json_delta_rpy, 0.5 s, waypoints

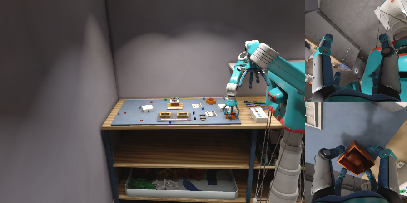R 298 -371 45, 0 0 -100, -93 36 0, 73, tips 0 -43 123, 43 0 123, 0 43 123, -43 0 123. L 272 60 426, 1 50 -87, -1 -87 -50, 126, tips 0 73 123, 73 0 123, 0 -73 123, -73 0 123. Base. Camera 653 1368 864, 13 -92 -37, -99 -11 -7

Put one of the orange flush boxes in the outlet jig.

{"right": {"position": {"x": 0.4, "y": 0.9, "z": -0.3}, "rotation": {"roll": 0.0, "pitch": -0.1, "yaw": 0.0}, "grip": 0.49, "thumb": {"thumb_x": 0.0, "thumb_y": 3.6, "thumb_z": -0.9}, "index": {"index_x": -8.8, "index_y": 0.0, "index_z": 0.0}, "middle": {"middle_x": 0.0, "middle_y": -4.1, "middle_z": 0.1}, "ring": {"ring_x": 8.8, "ring_y": 0.0, "ring_z": 0.0}}, "left": {"position": {"x": -0.2, "y": 0.1, "z": 0.0}}}
